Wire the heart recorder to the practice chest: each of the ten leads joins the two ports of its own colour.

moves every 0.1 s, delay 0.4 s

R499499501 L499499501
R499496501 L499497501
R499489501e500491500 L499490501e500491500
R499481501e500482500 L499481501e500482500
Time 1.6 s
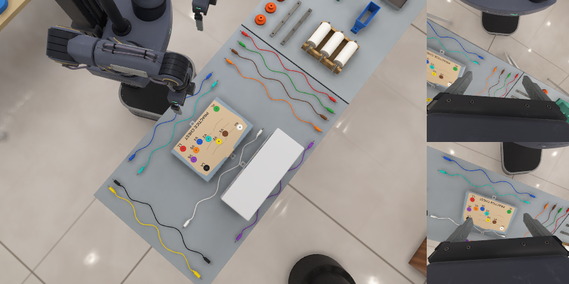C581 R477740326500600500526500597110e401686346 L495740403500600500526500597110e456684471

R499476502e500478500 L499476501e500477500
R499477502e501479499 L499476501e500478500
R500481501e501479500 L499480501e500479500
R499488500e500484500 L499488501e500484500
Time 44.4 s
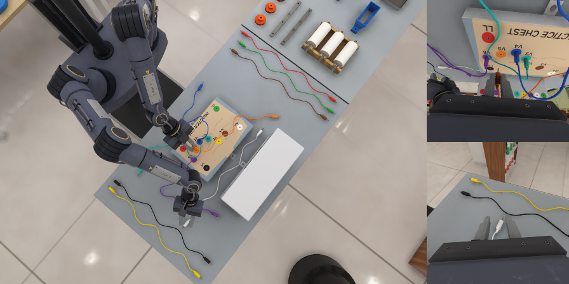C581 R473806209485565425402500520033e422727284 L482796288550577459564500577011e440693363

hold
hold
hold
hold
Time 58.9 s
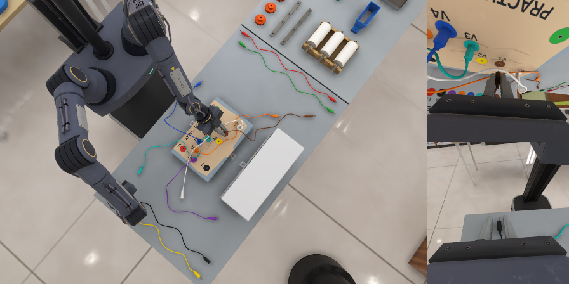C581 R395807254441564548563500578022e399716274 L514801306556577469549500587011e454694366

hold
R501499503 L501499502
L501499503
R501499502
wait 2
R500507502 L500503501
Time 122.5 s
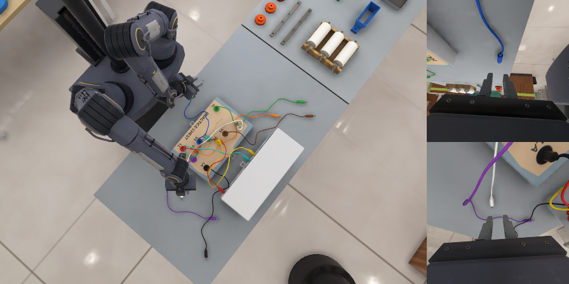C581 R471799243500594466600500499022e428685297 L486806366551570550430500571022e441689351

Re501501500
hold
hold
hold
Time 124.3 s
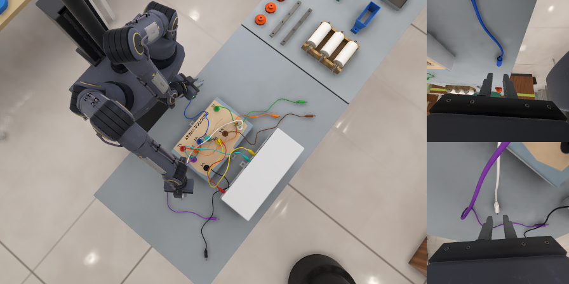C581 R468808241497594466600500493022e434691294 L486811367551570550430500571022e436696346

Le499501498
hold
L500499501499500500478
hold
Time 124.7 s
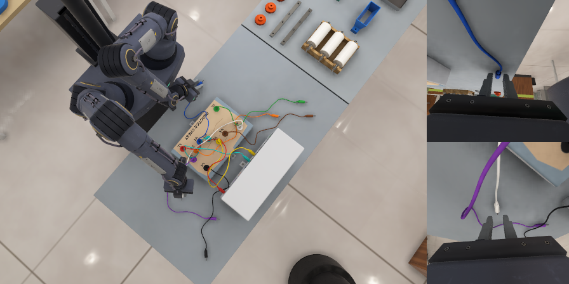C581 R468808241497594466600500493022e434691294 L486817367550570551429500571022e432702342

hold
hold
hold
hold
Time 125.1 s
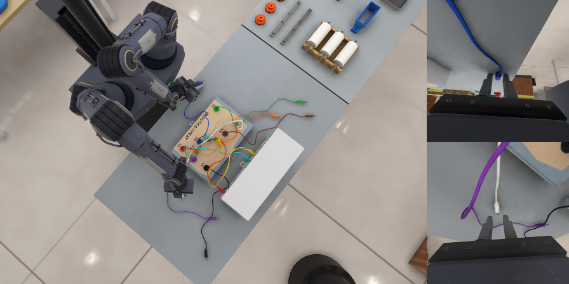C581 R468808241497594466600500493022e434691294 L486818367550571550429500571018e431702342

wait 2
L499494501
L500486500500501500500
L501473497500505500500
L503461494500509500500
L506454487500514500500
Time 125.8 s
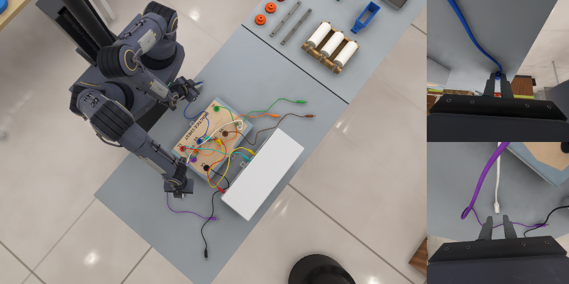C581 R468808241497594466600500493022e434691294 L486817367550571550429500571011e431701342

L509453480501517500500
L512453473501520499500
L514457468500521499500
L517463461500522499500e513482530
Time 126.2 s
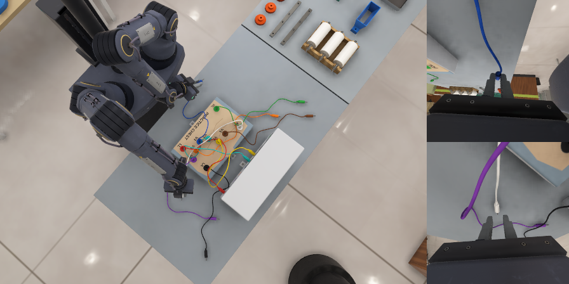C581 R468808241497594466600500493022e434691294 L487807365553571546434500575011e431692351

L519471456500522499500
L521479451500523499500
L521486449500522499500
L522492448500522499500
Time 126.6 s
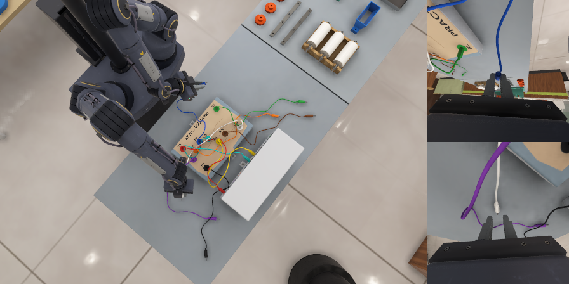C581 R468808241497594466600500493022e434691294 L492786352565571528460500592011e434677373

L522496448500522500500
L522498447499522500500
L522499447499522500500
L522500447499522500500
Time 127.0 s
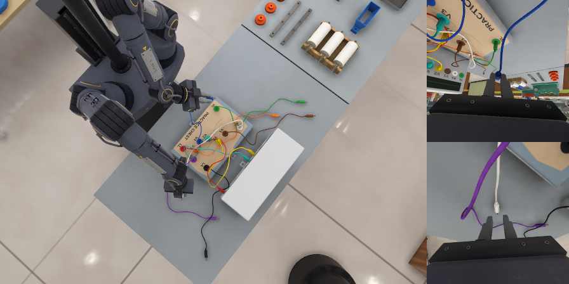C581 R468808241497594466600500493022e434691294 L501778331571571506492500600011e440676372

L523501448500523500500
L522503447500523500500
L521506450499521500500
L519514455499519500500
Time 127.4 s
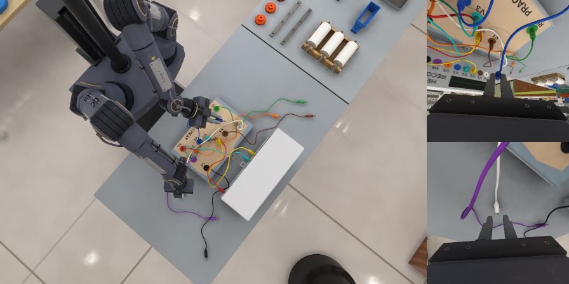C581 R468808241497594466600500493022e434691294 L511778309569571484523499597011e447679365

L517523463499516500500
L512530474500511500500
L507532486500506501500
L502525495499503501500
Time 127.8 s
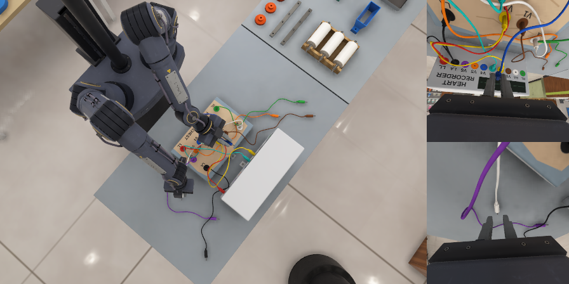C581 R468808241497594466600500493022e434691294 L519779289562571466549499587011e455683359

L500514499
L499506501500500500500
hold
hold
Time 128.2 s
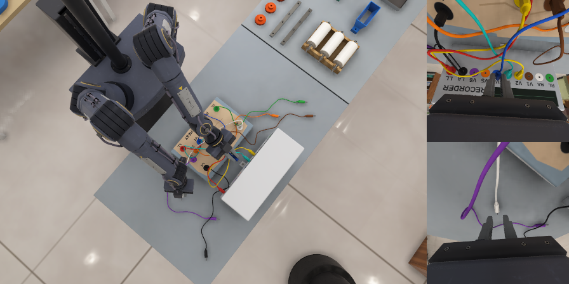C581 R468808241497594466600500493022e434691294 L525792277555571456563500578011e457695345

hold
hold
hold
hold
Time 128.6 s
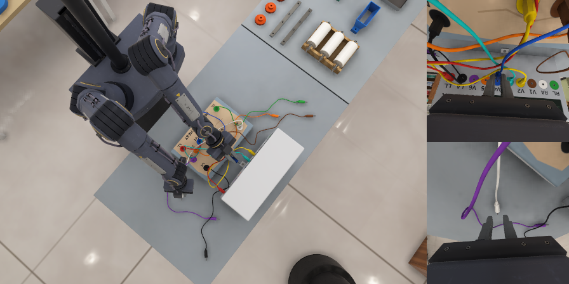C581 R468808241497594466600500493022e434691294 L525794276555571455563500577011e455696344

R499507501 L503499499
R499516501500500499500 L506499497
R499522501 L507500495
R499522501500501500500 L507499495
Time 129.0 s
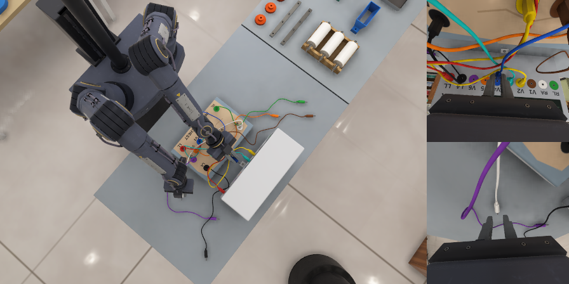C581 R468808241497594466600500493022e434691294 L525794276555571455563500577011e456696344

R499516501500501500500 L507499495499501500500
R499509501500500500478 L507499495
R499503501 L507499496
L507499495
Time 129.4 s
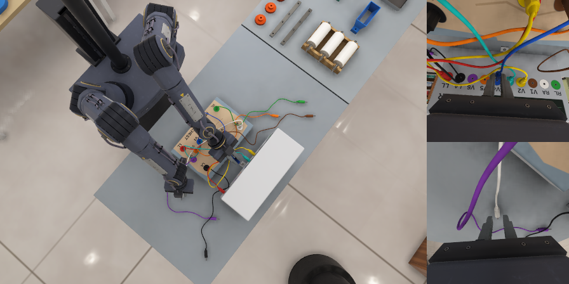C581 R468815241498594466600500493022e439695293 L527794274555571455563500577011e461697344

L507498495
L507499494500500499500
L509499493
L509499493
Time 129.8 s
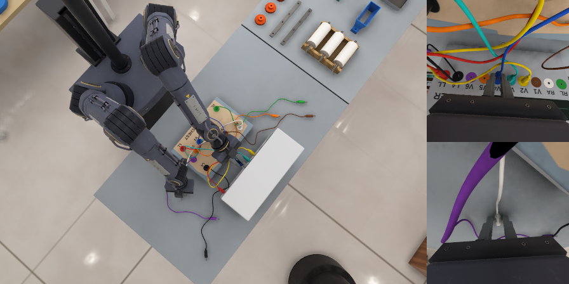C581 R468819241498594466600500492012e440697293 L530794272554571455564500577011e466697344

L508498494
L507499495
L502499498
L498499502e488499496
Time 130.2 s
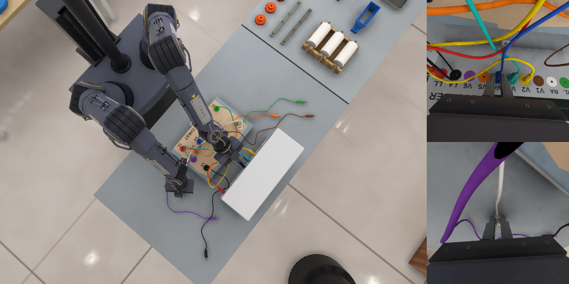C581 R467818241498594466600500492011e440697293 L532794271554571456564499577011e470698345

L497499503e490499497
Le495500498
hold
hold
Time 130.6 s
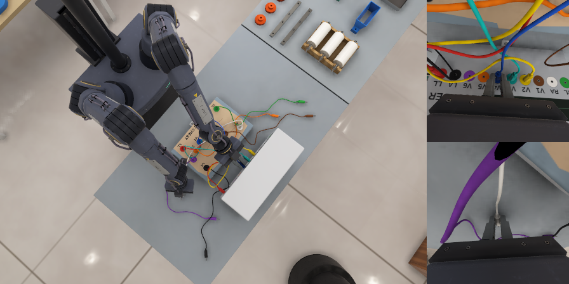C581 R468819241497594466600500492011e441697292 L532794271554571455564500577011e469698345

hold
hold
R499499502
hold
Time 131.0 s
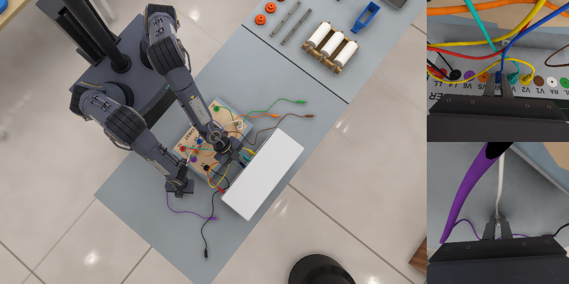C581 R468819241498594466600500492011e441697293 L532794271555570455564500577011e468698344

hold
hold
L499499502
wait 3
L500499501
hold
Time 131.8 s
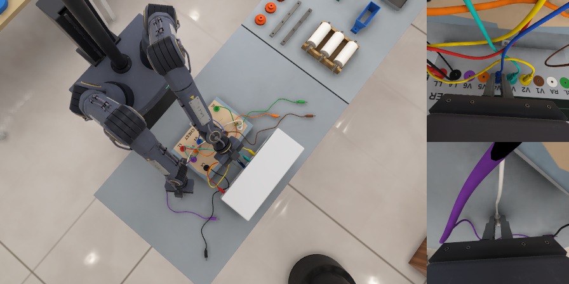C581 R467819241498594466600500492011e441697293 L532794271555570455564500577011e468698344

hold
hold
L500499501500500500511
hold
hold
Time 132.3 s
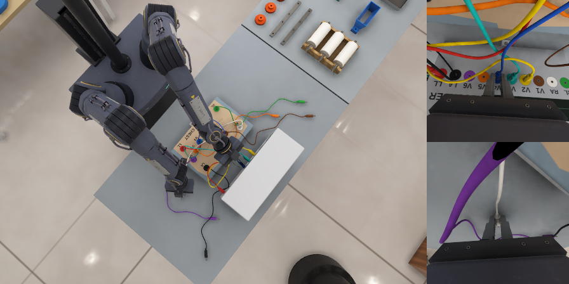C581 R467819241498594466600500492011e441697293 L532794271555571455564500577011e469698344

hold
R499498501 L499500502
R500493501
R500484502
R503470506500498500500
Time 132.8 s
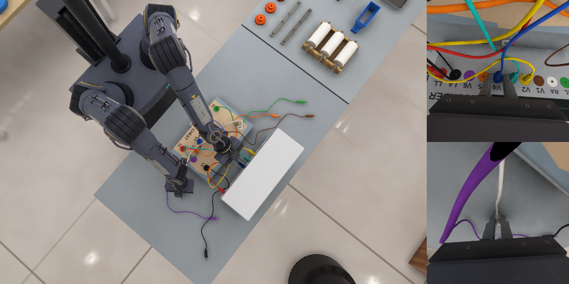C581 R467819241498594466600500492011e441697293 L532794271555571455564500577022e469698345

R506459510500496500500 L499498502
R510452517500493500500 L494494505
R513450523500492500500 L490488509
R516451527500491500500 L489479517500499500500
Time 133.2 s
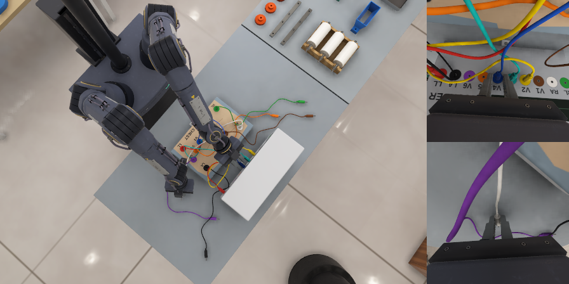C581 R467816241498594466600500492011e439695293 L532794271555571455564500577022e469698344

R517454527500491500500 L493473525500497501500
R519453528500490500500 L506476534501495502500
R519453530500490500500 L519483541502493503500
R519454530500491500500 L529491546502491503500
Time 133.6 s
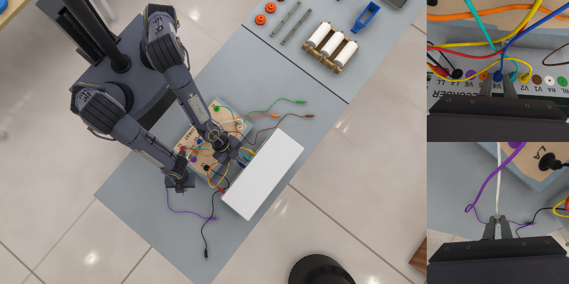C581 R472797248501594466600499501011e428684299 L530792272555571455564500577022e467695346

R519454530500490500500 L531496549502490504500
R519454529500490500500 L531499550502489504500
R519453529500490500500 L531499552502489504500
R519454529500491500500 L531500551502490504500
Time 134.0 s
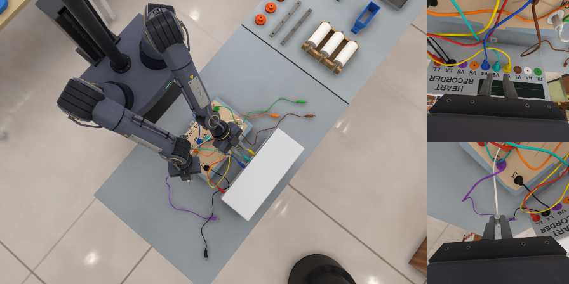C581 R480775261506594467599499517011e415676307 L534782288556573461557500582022e472684361

R519455529500491500500 L532501548502490504500
R522458531500490500500 L537504543502490504500
R526464532500490500500 L543505537502490504500
R533479532500490500500 L548508529502490504500
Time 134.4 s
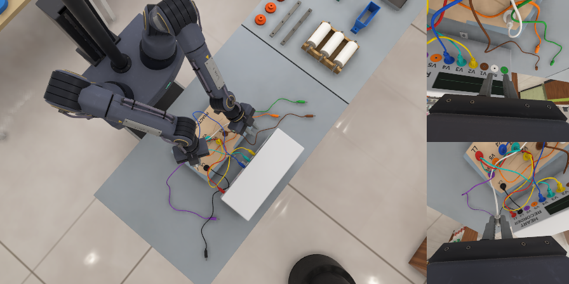C581 R488758271511594468595499530011e411673310 L546782306557577470546501589022e479682369

R537496531500491500500 L550510521501490503500
R539515526500491500500 L551513512501490503500
R538528521500490499500 L552514505501490504500
R536537516500490499500 L552515500500490504500
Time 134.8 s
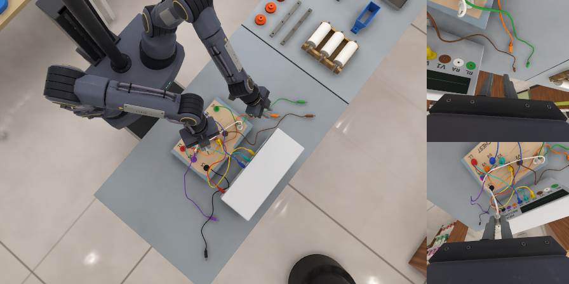C581 R499739286516594470590499544011e414674314 L564784326555581482531500595022e493684379

R534541514500490499500 L551516499500490503500
R533542513500490499500 L549518498500491503500
R533544513500490499500 L546522498500491503500
R532544511500491500500 L533525498500493502500
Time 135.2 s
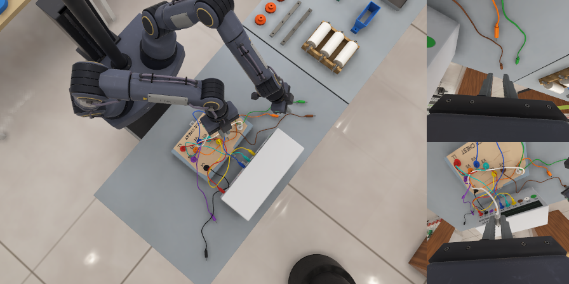C581 R516747296519594472582500557011e429680317 L587790330552585492516500599022e509698377

R530544510500491500500 L521525498500495501500
R526546507500491499500 L510518499
R522545503500492499500 L502510499500499500500
R516542500500495499500 L498503500
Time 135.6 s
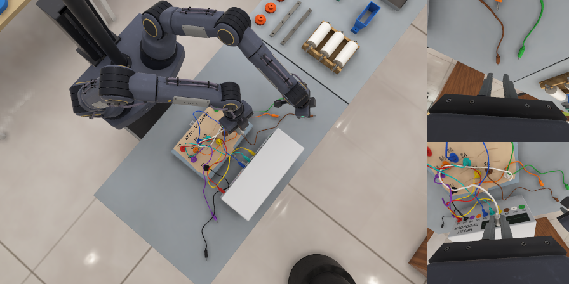C581 R529763301523594475575500567011e440687318 L605798329548587498504500600022e519714373

R511536498 L498501500
R505525497
R501512498
R499504499
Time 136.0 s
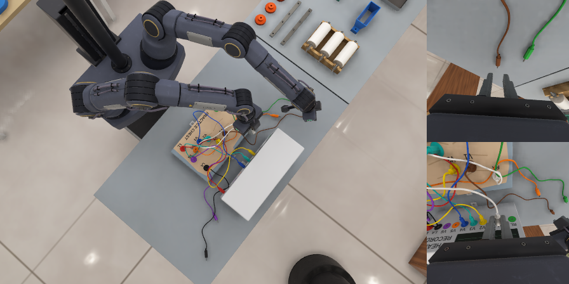C581 R541783303526594478566500575011e453699318 L611806329547588500499500600022e523725370

hold
hold
hold
hold
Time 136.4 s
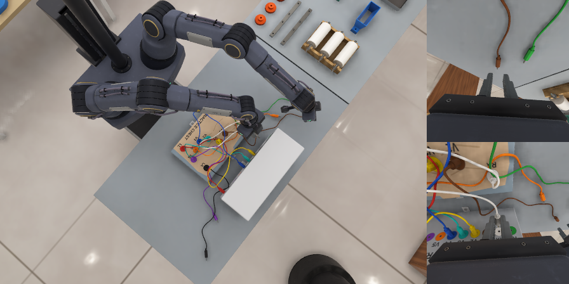C581 R545794303527594478564500577011e458706317 L611807329547588500499500600022e523726370

hold
R498498499 L497498499
hold
R498499499
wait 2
R502500497500499500500 L498507500
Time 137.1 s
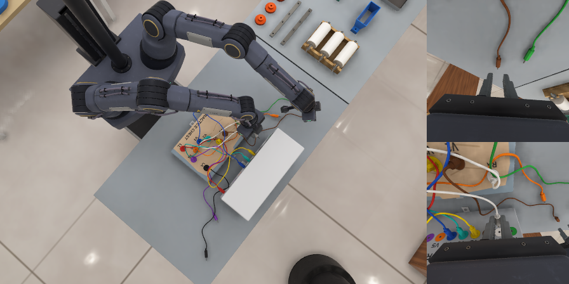C581 R545794302527594478564500577011e458706317 L611807329547588500499500600022e523725370

R505500494 L498515500
R507501493 L498523500
R508501493 L498523500
R507500494 L498517500
R506499494 L499509500500501499478
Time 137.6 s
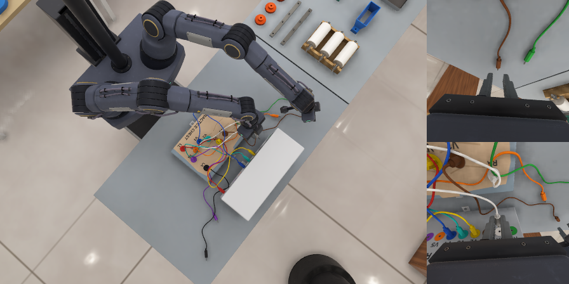C581 R546795301527594478564500577011e458707317 L611809329547588500499500600022e523726370

R505499494 Le502505502
R506499494
R508500491
R508501491
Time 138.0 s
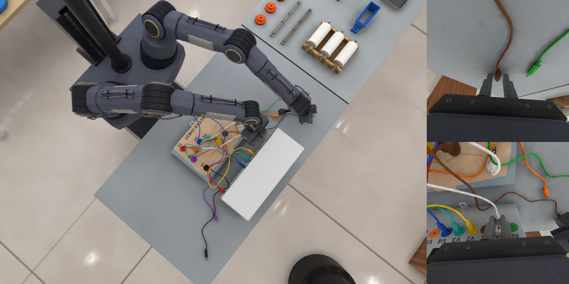C581 R550795298526594478564500577011e460712315 L611818329547588500499500600022e524731368

R509500490
R512500488
R512500488
R509499491
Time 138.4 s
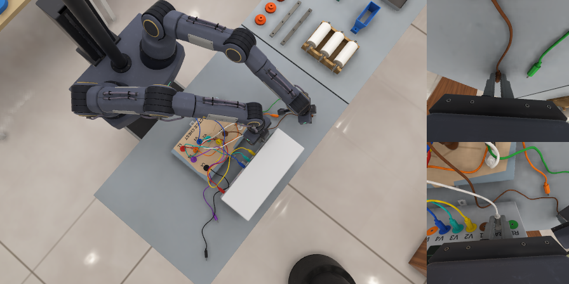C581 R551795297525595479564500577011e462715314 L610818329548588500500500600011e524732369

R501499497
R496499501
hold
R496498501
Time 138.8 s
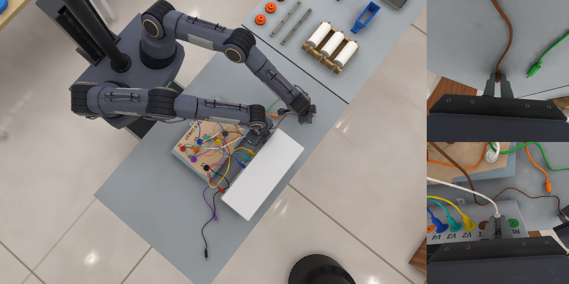C581 R552795296524595480564500577011e463718314 L610818329548588500500500600011e525732369

R496498501
R496498501500500500500
hold
R498499500500500500500
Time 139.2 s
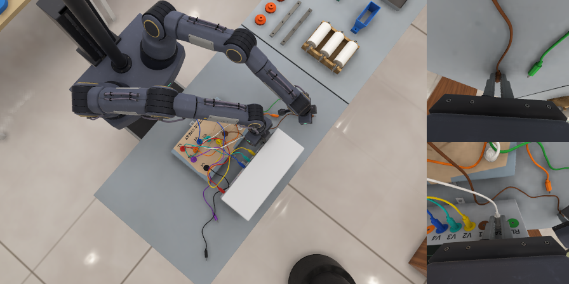C581 R552796296527594478564499577011e462715314 L611818328547588500500500600011e525732369

hold
hold
hold
R498499500
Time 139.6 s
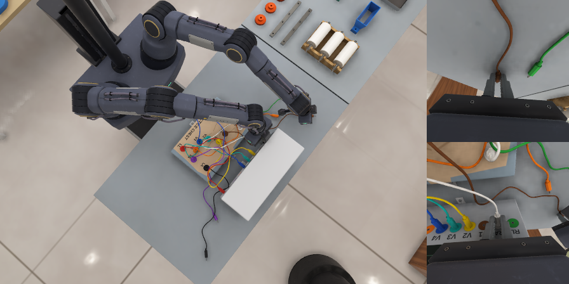C581 R552796296527594478563499577011e462714314 L611818328547588500500500600011e524731369

hold
hold
hold
R498499500500500500511
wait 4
L498496500
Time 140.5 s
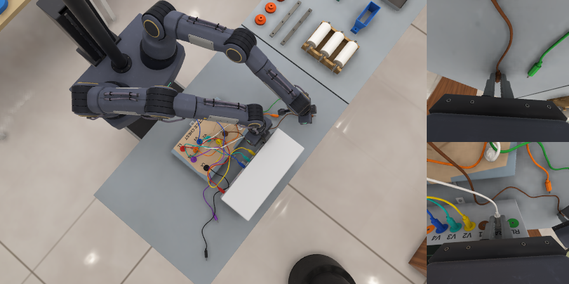C581 R552796296527594478563499577011e462715314 L611818329547588500500500600011e524731369

L497490500
L492477499500502500500
L484467498500504500500
R496495501 L473462496500507500500
R493489503 L462464494500510500500
